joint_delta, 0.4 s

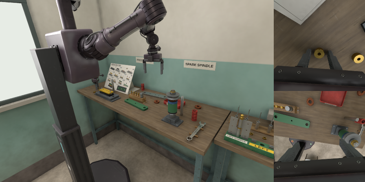R joints 136 54 -132 115 -77 22 -51, 436 -273 318, 0 0 -100, 26 -97 0, 110. L joints 74 57 -122 45 -49 23 -135, 454 592 17, 0 0 -100, -70 -71 0, 45. Torso joints 870. Base. Camera -293 -857 561, 64 67 -37, 70 -71 -8

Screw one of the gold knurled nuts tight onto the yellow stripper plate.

L499499500498500502499455 B500500500
